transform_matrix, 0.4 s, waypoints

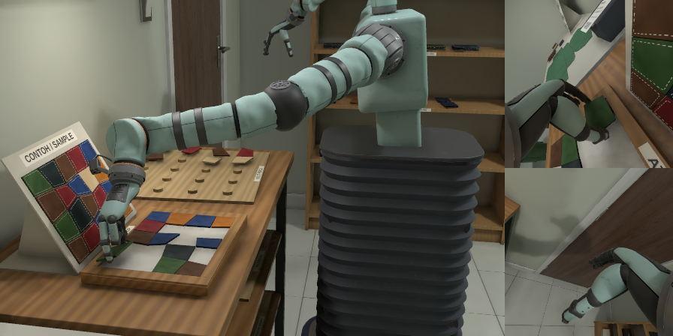R 361 -376 275, 0 0 -100, 91 -42 0, 81, tips 13 -10 103, 18 89 104, 3 90 105. L 492 685 47, -3 3 -100, 7 -100 -3, 34, tips 13 -7 105, 13 -70 105, 5 -37 55. Base. Camera 89 1537 486, 18 -94 -30, -98 -18 0
right matrix: 0.421 0.907 0.002 0.361 0.907 -0.421 0.001 -0.376 0.002 0.001 -1.000 0.275; gripper: 0.081; thumb: 0.013 -0.010 0.103; index: 0.018 0.089 0.104; middle: 0.003 0.090 0.105
left matrix: 0.997 0.074 -0.035 0.492 0.075 -0.997 0.029 0.685 -0.033 -0.032 -0.999 0.047; gripper: 0.034; thumb: 0.013 -0.007 0.105; index: 0.013 -0.070 0.105; middle: 0.005 -0.037 0.055
base: 0.000 0.000 0.000

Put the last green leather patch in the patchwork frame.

right matrix: 0.421 0.907 0.002 0.360 0.907 -0.421 0.003 -0.376 0.003 0.000 -1.000 0.275
left matrix: 0.997 0.073 -0.036 0.491 0.074 -0.997 0.032 0.686 -0.034 -0.035 -0.999 0.043; gripper: 0.019; thumb: 0.015 -0.014 0.105; index: 0.014 -0.063 0.105; middle: 0.005 -0.038 0.054
